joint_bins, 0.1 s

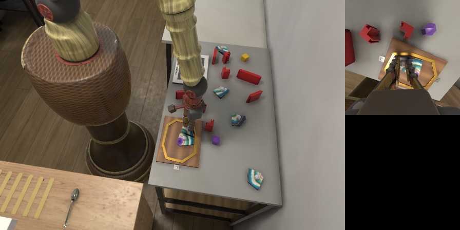R joints 25 28 44 93 0 15 -42, 471 -202 908, 0 0 -100, 29 -96 0, 15. Torso joints 418. Base. Camera 398 -677 1792, 0 51 -86, 100 1 0

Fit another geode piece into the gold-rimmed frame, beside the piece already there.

128 129 128 127 128 128 129 0 128 128 128 128
